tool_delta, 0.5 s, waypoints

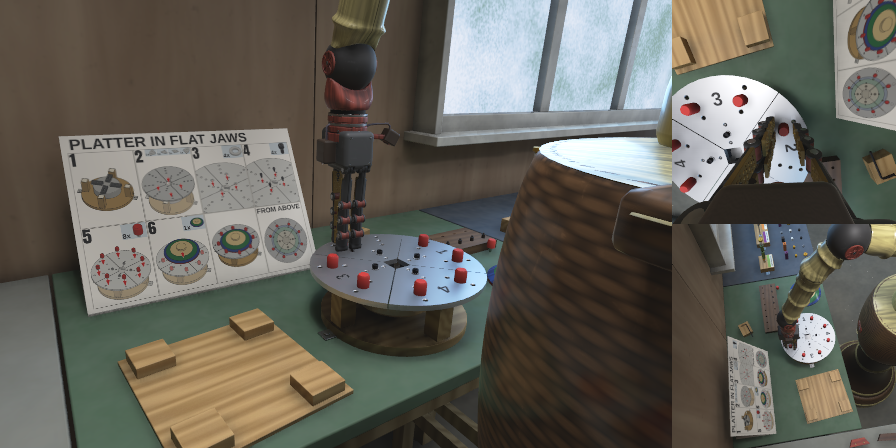R 21 265 736, 0 100 -1, -44 1 90, 28. Camera 1202, 1 32 95, 100 -3 0

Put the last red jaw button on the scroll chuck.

R456505475498500519500
